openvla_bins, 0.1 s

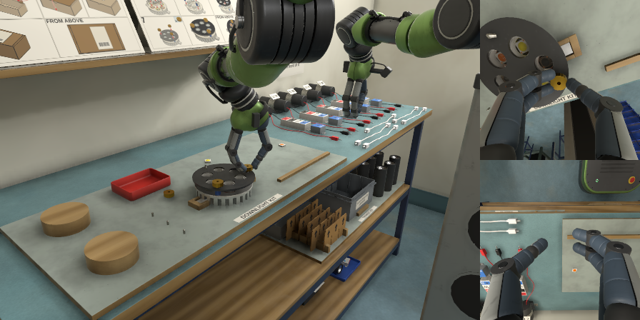R 328 -143 1067, -1 93 38, -58 30 -75, 36, tips 0 -27 146, 12 26 147, -12 26 147. L 19 9 896, -3 93 36, 94 -10 33, 15, tips 0 17 145, 12 -15 146, -12 -15 146. Base. Camera 425, 0 -93 -38

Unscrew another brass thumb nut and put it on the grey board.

128 128 128 128 128 128 73 128 128 128 128 128 128 128 128 128 128 127 128 128 93 113 1 128 128 128 128 128 128 128 128 128 128 128 128
